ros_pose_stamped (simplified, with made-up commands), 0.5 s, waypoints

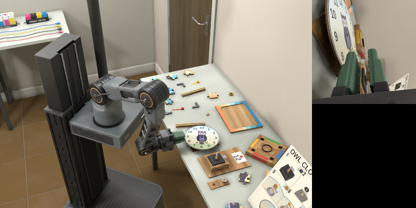R 409 73 66, 73 69 0, 0 0 100, 16. Base. Camera 884 -1129 1265, -35 71 -61, 90 43 -3
pose: {position: {x: 0.4093, y: 0.0733, z: 0.0662}, orientation: {x: 0.279, y: 0.650, z: 0.648, w: 0.282}}
gripper: {position: 0.0155}
base: {forward: 0.0000, left: 0.0000, turn_left: 0.000}

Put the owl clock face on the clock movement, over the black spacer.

pose: {position: {x: 0.4210, y: 0.0854, z: 0.0269}, orientation: {x: 0.281, y: 0.648, z: 0.650, w: 0.280}}
